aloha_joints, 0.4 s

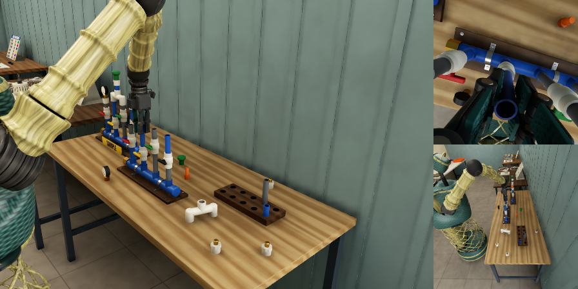R joints 138 11 40 106 -44 -52 68, 680 25 226, 2 0 -100, -17 -99 -1, 17. Torso joints 539. Base. Camera -258 -1084 720, 74 57 -36, 62 -78 3
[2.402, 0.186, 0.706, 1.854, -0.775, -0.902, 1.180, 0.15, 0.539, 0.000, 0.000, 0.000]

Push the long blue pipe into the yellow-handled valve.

[2.403, 0.187, 0.705, 1.854, -0.773, -0.901, 1.179, 0.24, 0.539, 0.000, 0.000, 0.000]
